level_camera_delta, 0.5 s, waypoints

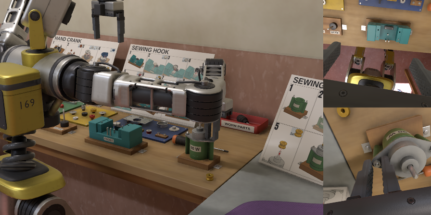R 153 505 1282, 0 100 0, -80 0 60, 15. L -181 241 1524, 0 100 0, 75 0 -67, 110. Base. Camera 608, 0 31 95, 100 0 0

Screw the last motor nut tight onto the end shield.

R500500500500525500485 L500500500 B500500500
